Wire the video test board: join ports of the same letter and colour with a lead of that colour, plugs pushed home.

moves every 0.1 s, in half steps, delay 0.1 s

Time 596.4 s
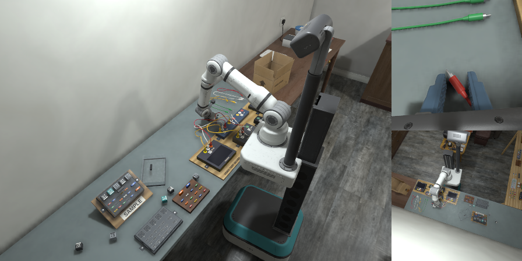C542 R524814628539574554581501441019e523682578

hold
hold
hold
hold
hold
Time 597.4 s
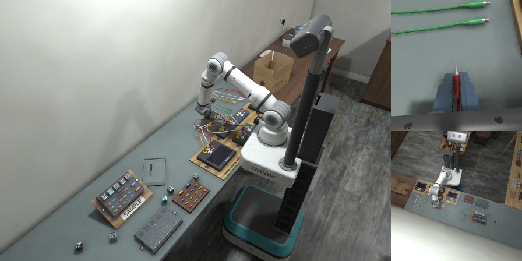C542 R524808628538575554581502441009e527675577

R514424497492500524500
R517424494490502531500
R517426494492502535500
R517426494490502536500
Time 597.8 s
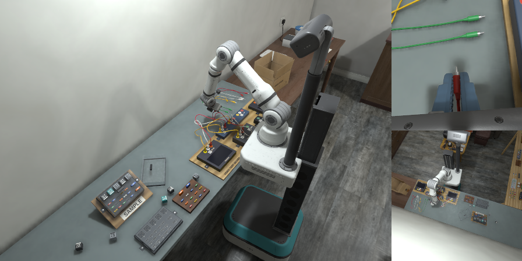C542 R527792627522584550579514441009e543655573

R519426493490502536500
R517424494492502537500
R517426494492504537500
R523430493492504537500
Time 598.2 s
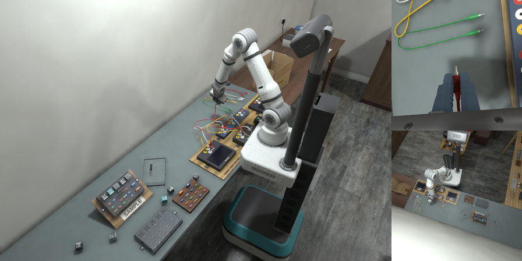C542 R531776625499590544572532438009e562639565

R530438493492506535500
R544456492488510530500
R559474491484512527500
R569490491482514526500
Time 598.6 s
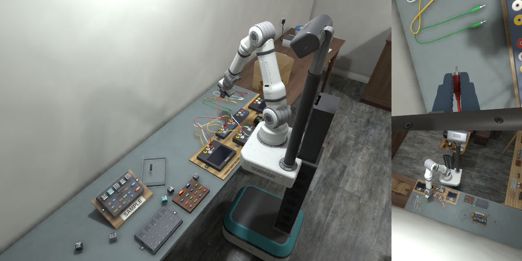C542 R539764624478590538559543432009e578632559

R572500488479516525500
R568510487477518524500
R556520490477516524500
R541538489474512522500
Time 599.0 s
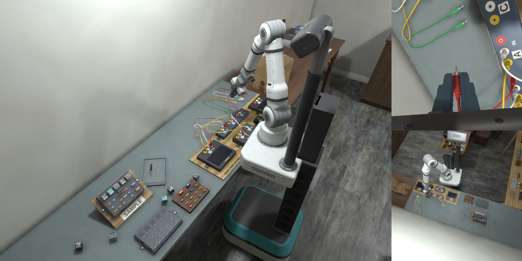C542 R554764621465589528541541419009e587632562

R526550490471510519500
R518558491469508520500
R514560491469506520500
R512560491470506522500
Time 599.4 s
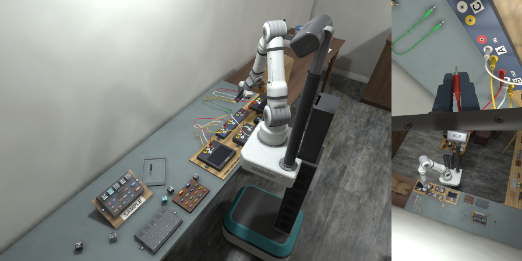C542 R559775619452587511530528409009e592640579

R510560492472506521500
R505558490472506521500
R496554489472502523500
R487548488474498522500
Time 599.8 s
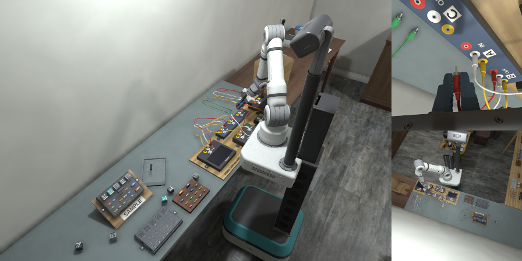C542 R561788617439579495523512403009e597655596

R480542486478496521500
R479530489484496514500
R485518493491498510500
R492508496495498504500
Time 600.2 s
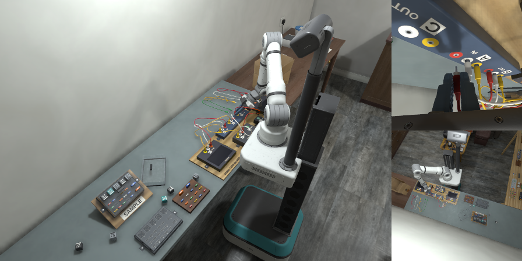C542 R557796615429568482524500403009e598666606

hold
hold
hold
hold
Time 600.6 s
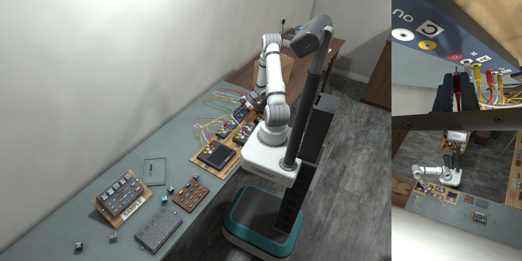C542 R556797614428567481525499403009e598667606

hold
R498504501
R498508501
R498510501
R498508501
R500508500
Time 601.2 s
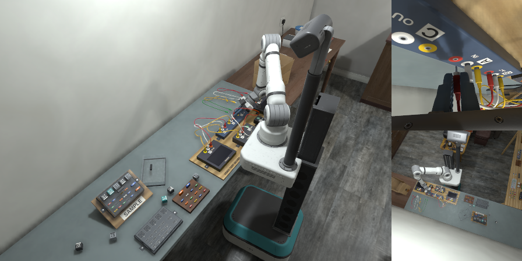C542 R556799615428567481525499403009e597669607

R500510500
R500512500
R500512500
R500510500
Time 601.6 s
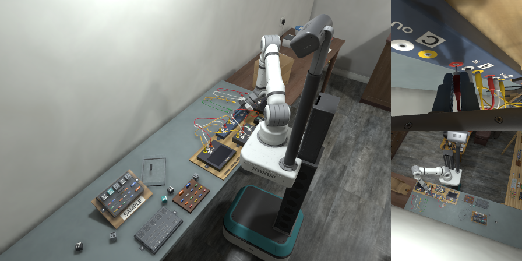C542 R556801614428567481525499403009e597671609

R500512500
R498516501
R498516501
R496518501
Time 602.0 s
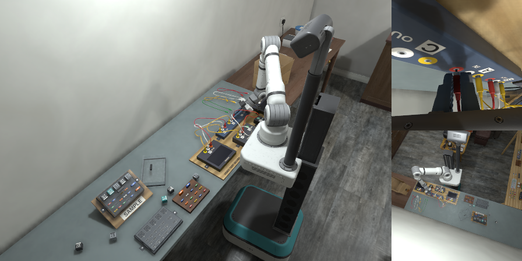C542 R556802615428566481525499403009e598673610

R496520500
R496520500
hold
R496522500
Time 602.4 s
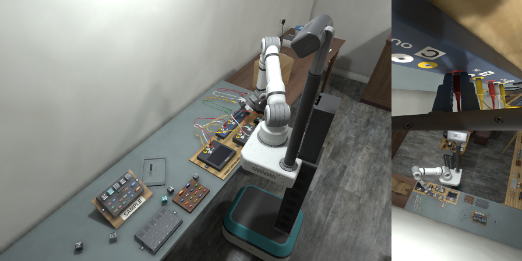C542 R556803614427566481525500403009e598674611

hold
hold
R498510501
R498502501500500494510
R500500500500500496509
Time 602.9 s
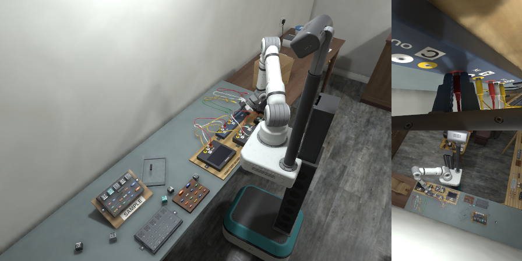C542 R556803614428566481525499403009e598673610

hold
hold
R501498502
R507492502
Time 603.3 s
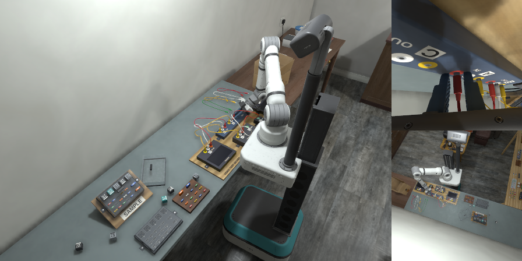C542 R556803615428567481525499403018e598673610

R517484504
R529472508502500499500
R536462512503502497500
R532456512507504491500
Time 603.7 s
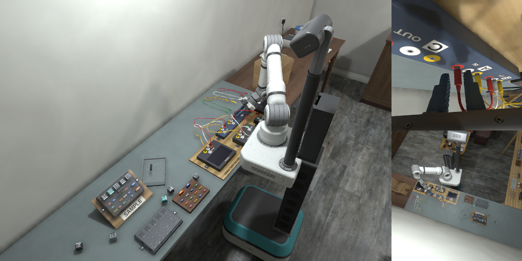C542 R562798616429568482525500403018e602667606

R521454511513506484500
R507456512518508478500
R499458513523510475509
R494458513524510474500
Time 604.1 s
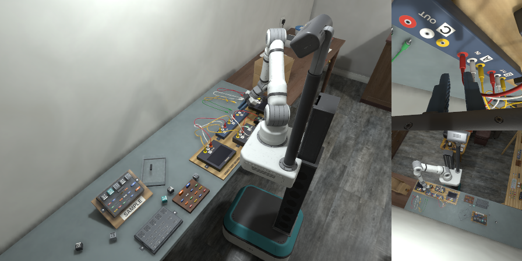C542 R564788619439579496519510402021e599653594

R493456511524510474500
R493456511524510474500
R494454513524508472500
R492452514526508471500
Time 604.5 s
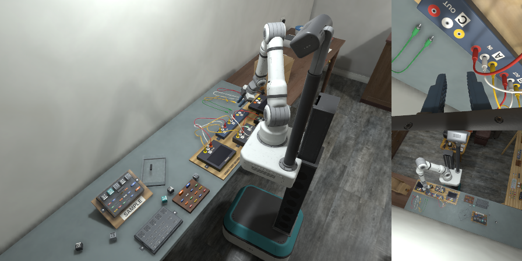C542 R563778622457589515516524404027e591640578

R493452515526510471500
R492450514524510472500
R491450516522510473500
R487458522519512471500
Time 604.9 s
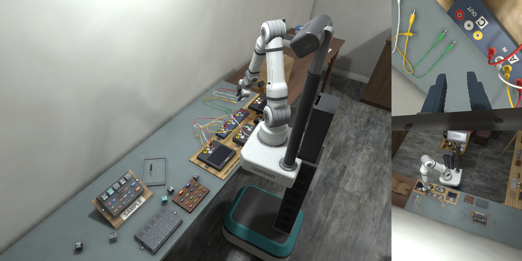C542 R561767625478591534515538409027e586632562

R481468530519512471500
R475480541515514471500
R470492545508518469500
R472506540503520469500
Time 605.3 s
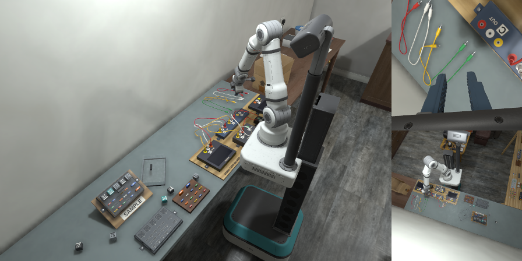C542 R556763633502590545514544411027e578633561

R476518532501520470500
R485530523498520471500
R490540514492522473500
R495544510490522472500
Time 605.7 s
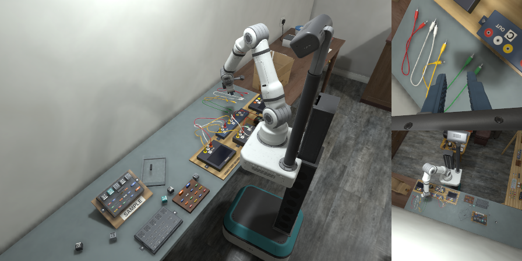C542 R552769638528587540509539408027e565641571

R495546508490524472500
R495546508488524474500
R494544507487526477500
R494544507487526477500
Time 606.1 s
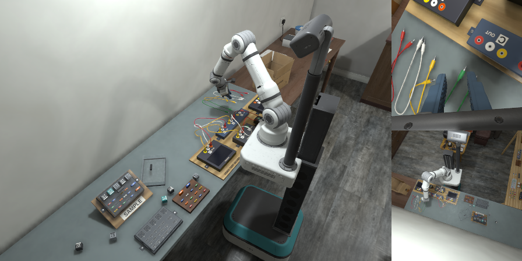C542 R551779640551582524498529404027e553655582

R494544507486528480500
R494544507485530482500
R495542508486530484500
R494542507484530487500
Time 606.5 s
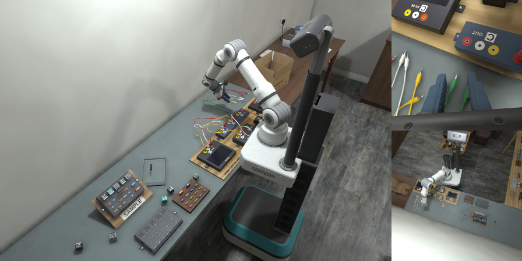C542 R550788641565576502481520404027e545672592

R494542507483530489500
R494544507481530490500
R495542508480530492500
R494540507482528496500
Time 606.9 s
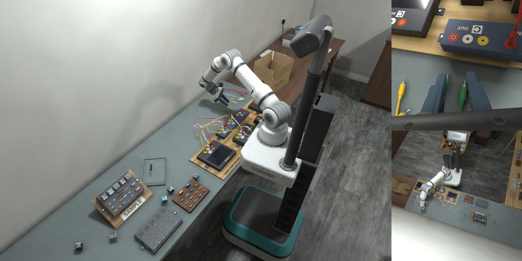C542 R548797643568569477460509409027e544691602

R496536506482526498500
R497526503487520499500
R499516503493512498500
R500506500497506499500
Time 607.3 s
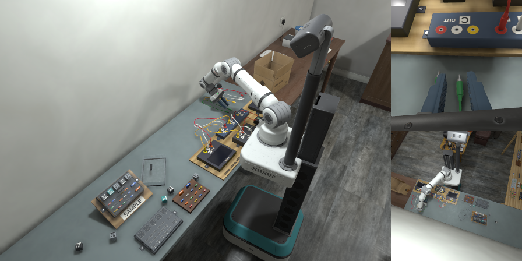C542 R547803644565565460447500415027e545704607

hold
hold
R500508500500500500493
R502520499
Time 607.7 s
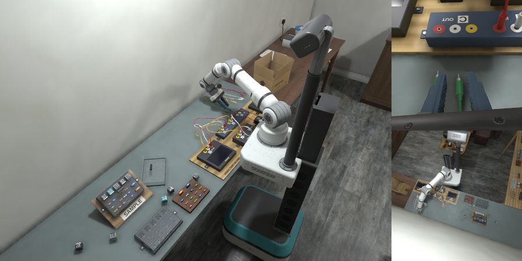C542 R547804644564565459446500416024e545705608

R503530497
R503536497500502500500
R501534497
R500526500
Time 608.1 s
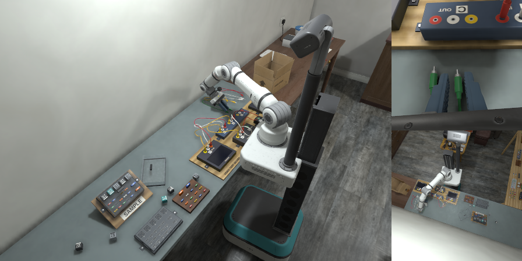C542 R547811643564564458445500416020e545711609

R500518500
R500512500
R502508499
hold
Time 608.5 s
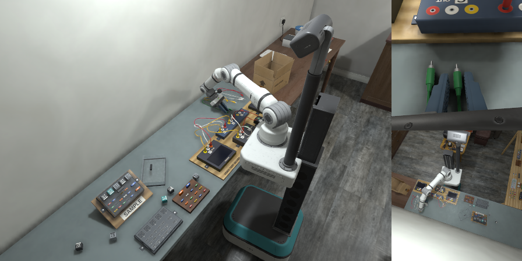C542 R547814643564564458445500416020e545713609

hold
R502504499500500500480
hold
hold
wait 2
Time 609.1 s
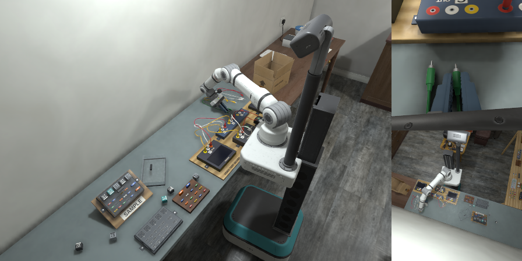C542 R547814643564564458445500416010e545714609

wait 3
R502494499
R501482502501498502500
R498460507505494502500
R496442512510488503500
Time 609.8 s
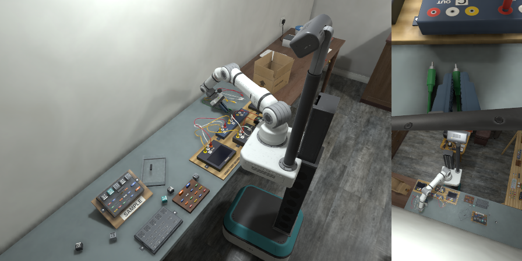C542 R548811644564565459446500416009e545709608

R494428517517482504500
R493422522521478505500
R493418526524476506500
R491418527526476505500
